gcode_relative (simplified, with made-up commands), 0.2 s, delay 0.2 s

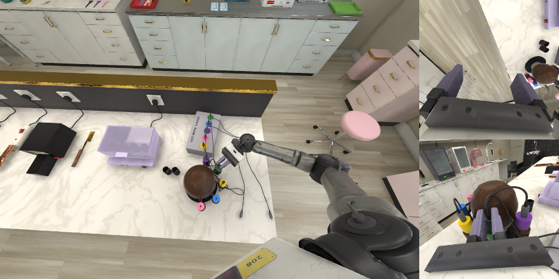R 355 -149 191, -22 98 -4, 98 22 1, 13. L 300 470 479, 0 0 -100, 42 -91 0, 94. Base. Head -26 64. Camera 216 -27 821, 40 -19 -90, -44 -90 0

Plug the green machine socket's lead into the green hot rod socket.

T1 G91 G1 X0.0 Y0.0 Z0.0 A0.0 B0.0 C0.0 S27.9
